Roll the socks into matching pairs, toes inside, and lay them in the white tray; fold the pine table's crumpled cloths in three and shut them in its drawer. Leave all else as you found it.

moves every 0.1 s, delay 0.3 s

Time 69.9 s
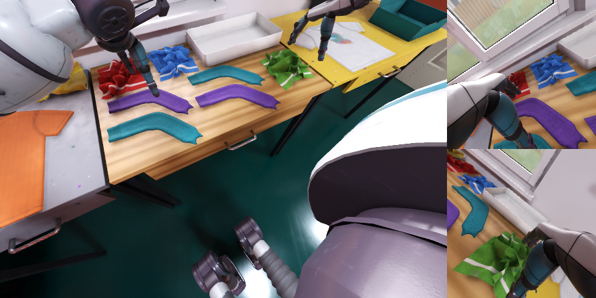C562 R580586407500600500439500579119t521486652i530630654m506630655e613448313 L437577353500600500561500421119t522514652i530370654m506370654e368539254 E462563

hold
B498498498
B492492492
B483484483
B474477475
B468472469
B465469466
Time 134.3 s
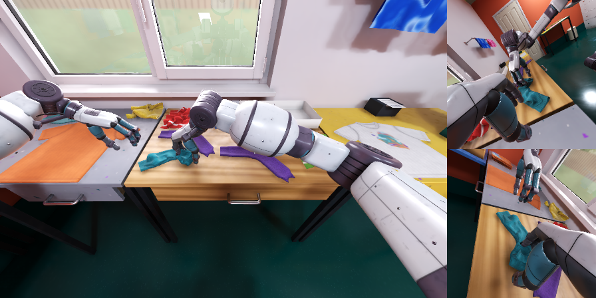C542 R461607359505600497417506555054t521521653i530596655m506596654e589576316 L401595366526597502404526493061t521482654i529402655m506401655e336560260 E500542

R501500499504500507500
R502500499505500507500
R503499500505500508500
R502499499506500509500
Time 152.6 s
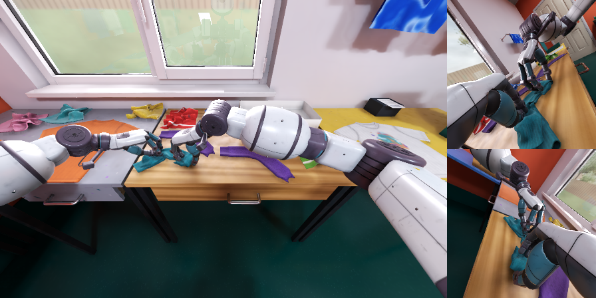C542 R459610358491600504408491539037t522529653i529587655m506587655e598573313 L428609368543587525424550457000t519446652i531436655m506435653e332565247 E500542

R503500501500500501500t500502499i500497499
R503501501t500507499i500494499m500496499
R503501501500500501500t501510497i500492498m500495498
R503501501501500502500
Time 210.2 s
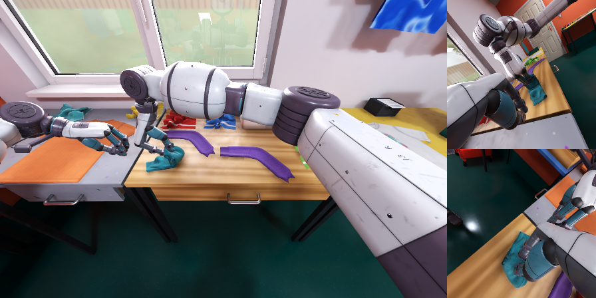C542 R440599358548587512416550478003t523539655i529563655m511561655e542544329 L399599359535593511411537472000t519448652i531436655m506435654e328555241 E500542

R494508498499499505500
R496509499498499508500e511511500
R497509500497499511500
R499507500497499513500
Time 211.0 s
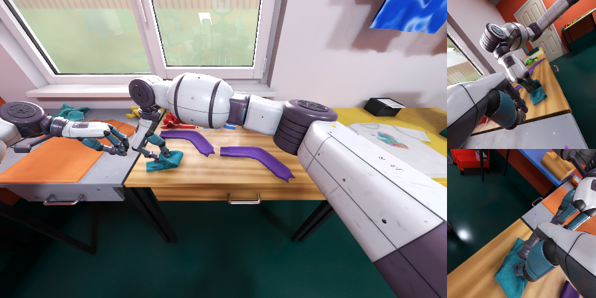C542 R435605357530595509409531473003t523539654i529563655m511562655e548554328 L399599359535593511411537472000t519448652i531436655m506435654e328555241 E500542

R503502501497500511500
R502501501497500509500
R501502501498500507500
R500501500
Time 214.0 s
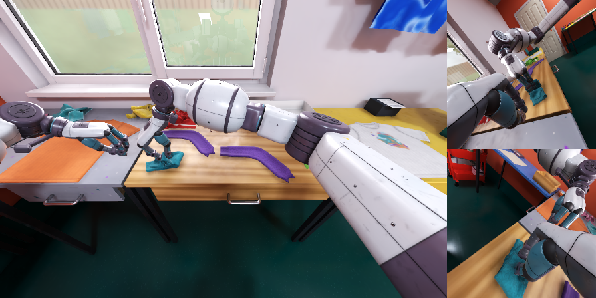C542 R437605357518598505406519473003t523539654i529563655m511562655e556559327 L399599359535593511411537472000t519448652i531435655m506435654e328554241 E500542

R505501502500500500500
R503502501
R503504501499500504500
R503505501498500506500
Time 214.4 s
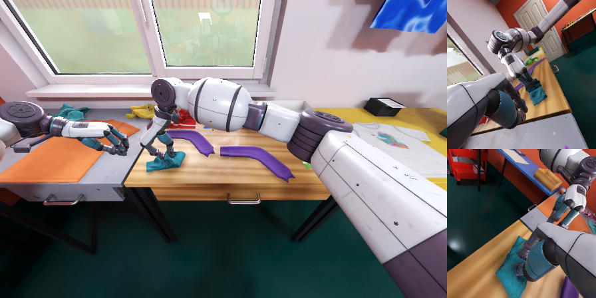C542 R440605358520598505406520473003t523539654i529563655m511562655e558558327 L399599359535593511411537472000t519448652i531435655m506435654e328554241 E500542

R503505501498500506500
R501504500499500505500
hold
hold
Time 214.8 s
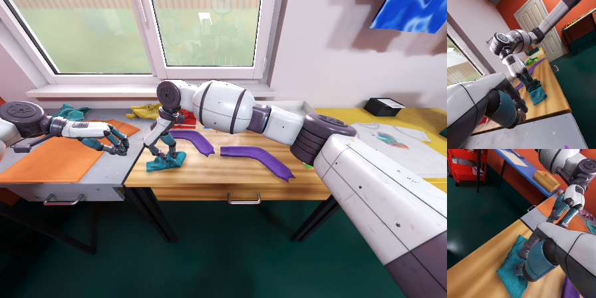C542 R441606359514599503405514473003t523539654i529563655m511562655e561562326 L399599359535593511411537472000t519448652i531435655m506435654e328554241 E500542

hold
hold
R502501501498501507500t503539485i499479490m496489493
R504500501496502514500t500520493i500498498m495503498
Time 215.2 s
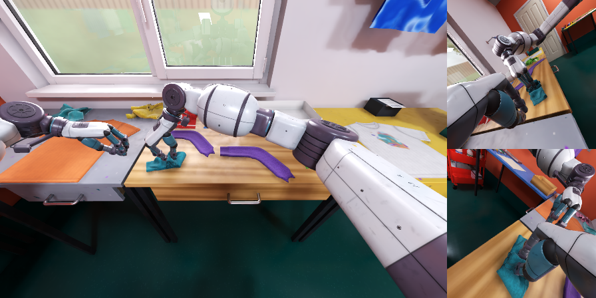C542 R441607358511599503404511473003t523539654i529563655m511562655e563564326 L399599359535593511411537472000t519448652i531435655m506435654e328554241 E500542

R507501501495504517500t499497498i500516500m496520499
R505500501495504517500t499487499i500522500m498520500e525526487
R503499501496504515500t499483500i500522498m499519499e521524488
R501498501497503514500t499485500i500514499m500512500
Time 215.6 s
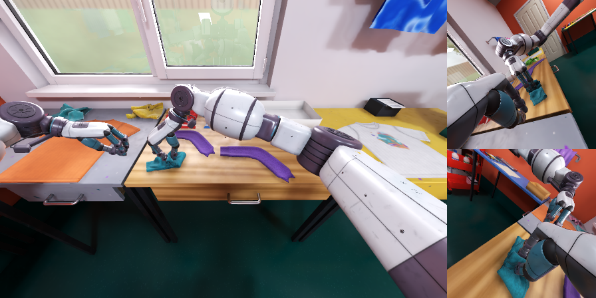C542 R441607358496600499403495475007t522542653i530570656m506569655e569572322 L399599359535593511411537472000t519448652i531435655m506435654e328554241 E500542

R500499500497503513500t499493500i500504499m500506500
R500498501497503513500t500499500i500499500
R500498500497503513500
R500498500498503512500m500499500
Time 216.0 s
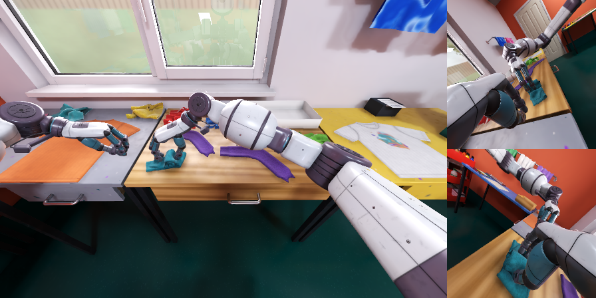C542 R441606359477597495405477480043t521526653i530590654m506588654e575579319 L399599359535593511411537472000t519448652i531435655m506435654e328554241 E500542

R501498500498503512500t500502500
R501498500498503512500
R502499500498503512500e508520486
R503499501499503511500t500502500
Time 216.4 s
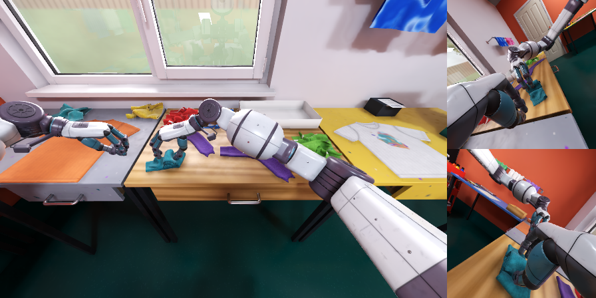C542 R440604359458591493411458486042t521526653i530589654m506588654e580591312 L399599359535593511411537472000t519448652i531435655m506435654e328554241 E500542

R503499501499502511500t500501500
R503499501498502510500
R502500500499501506500
hold
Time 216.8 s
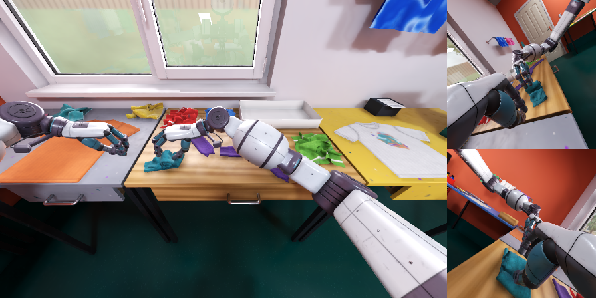C542 R441603359444582493418443490040t521528653i530589654m506588654e583599306 L399599359535593511411537472000t519448652i531435655m506435654e328554241 E500542

R499500500500500501500
hold
hold
hold
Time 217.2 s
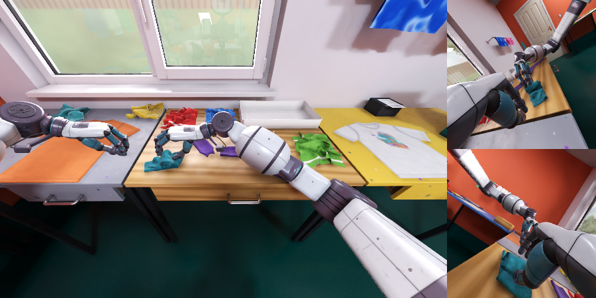C542 R441603359439579493422439491040t521528653i530589654m506588654e583603304 L399599359535593511411537472000t519448652i531435655m506435654e328554241 E500542

hold
R500499500
hold
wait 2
R499497500500500499500t500495500i500504500m500505500
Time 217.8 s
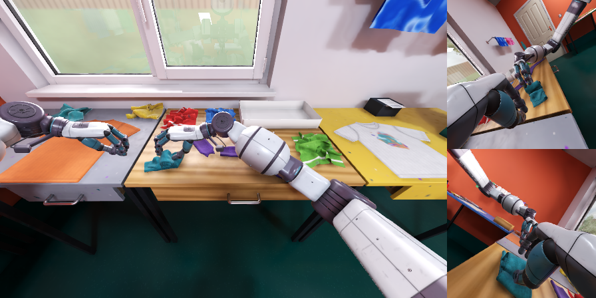C542 R441603359439579493422438491040t521528653i530589654m506588654e583603304 L399599359535593511411537472000t519448652i531435655m506435654e328554241 E500542

R499493500500501497500
R498489499500501496500
R498489499501501495500
R498490499501501494500
R500492500501501494500
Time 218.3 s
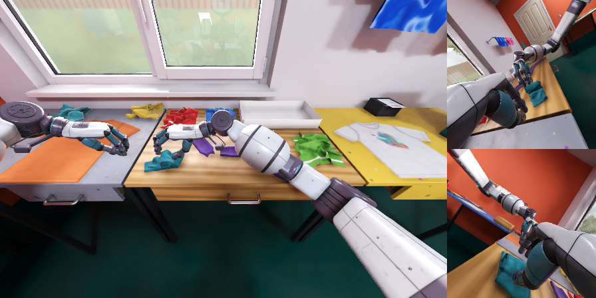C542 R441601359441580493420441492048t521524653i530592654m506592654e583600306 L399599359535593511411537472000t519448652i531435655m506435654e328554241 E500542

R503495500500501494500
R506499501500501494500
R510499501501501494500e510486504
R514501501501501495500e512487502
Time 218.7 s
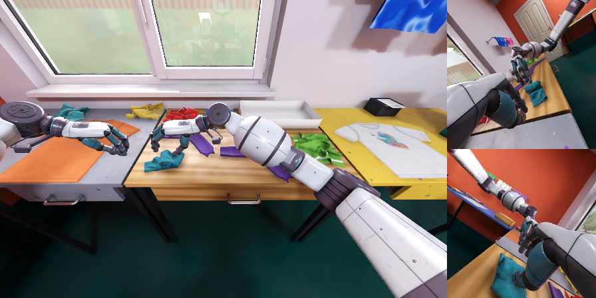C542 R441598359448585495415448492049t521523653i530593654m506593654e584593309 L399599359535593511411537472000t519448652i531435655m506435654e328555241 E500542

R516501501500501495500
R515502501500501496500
R513502501500501496500
R510502501500501497500
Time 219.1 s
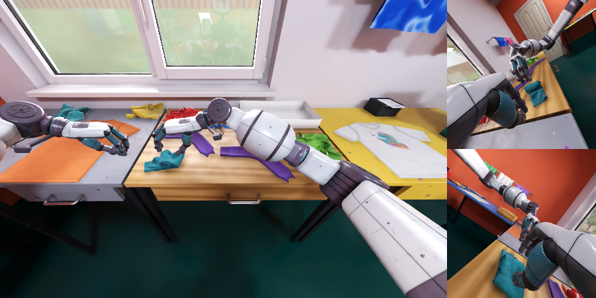C542 R446598359455589497411455494049t521523653i530593654m506593654e589588310 L399599359535593511411537472000t519448652i531435655m506435654e328555241 E500542

R506503500500501497500
R504506500
R502509500500500498500
R502512500500501498500
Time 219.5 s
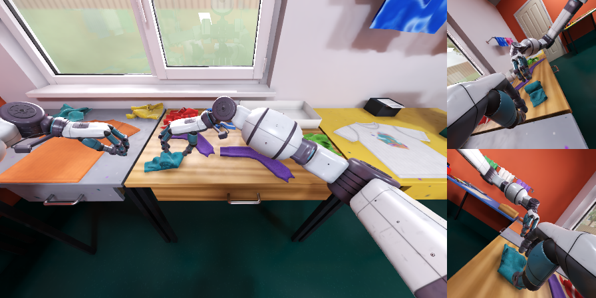C542 R451599360459591497409459495049t521523653i530593654m506593654e592586310 L399599359535593511411537472000t519448652i531435655m506435654e328555241 E500542

R501513500500501498500
R501512500
R501510500
R500508500
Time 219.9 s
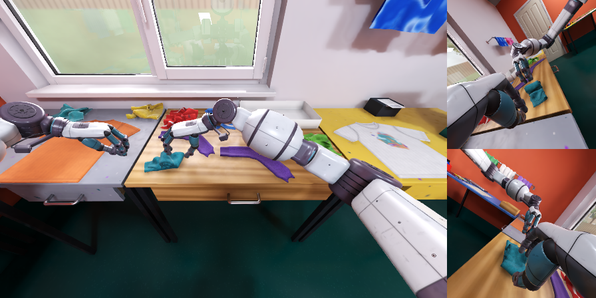C542 R452603360462592498408462496049t521523653i530593654m506593654e592587309 L399599359535593511411537472000t519448652i531435655m506435654e328555241 E500542

hold
hold
R500500500
hold
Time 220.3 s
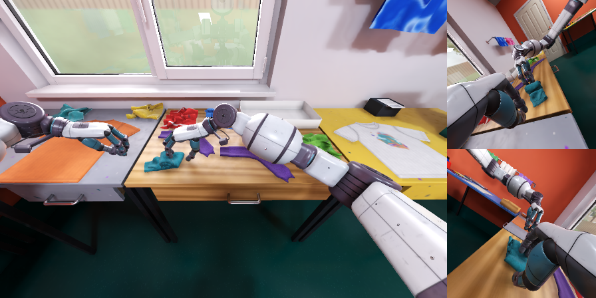C542 R452607360462593498407462496049t521523653i530593654m506593654e592589309 L399599359535593511411537472000t519448652i531435655m506435654e328555241 E500542

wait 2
R499497500500500499500t500499500i500501500m500501500
R498494500500500498500e499490506
R496490499501499497500m500501500
R495488499501499496500
R492488499500498494500
